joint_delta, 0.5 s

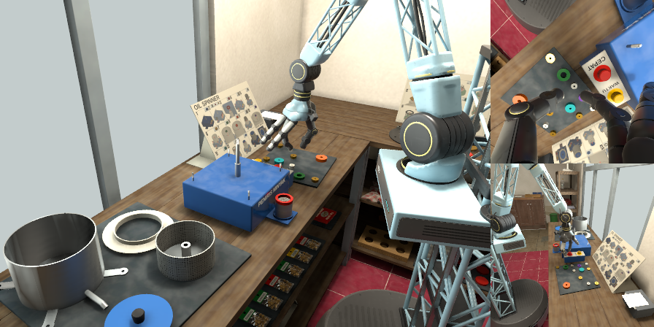R joints 53 21 16 130 -7 30 -64, 438 -300 157, 3 2 -100, 85 52 4, 30, tips 0 -28 176, 30 123 158, 0 25 178, -30 124 158. Torso joints 476. Base. Camera 376 1022 755, 17 -87 -46, -98 -20 1

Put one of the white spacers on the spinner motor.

R501627436422498443561501t500500500i500502499m500501500r500501499
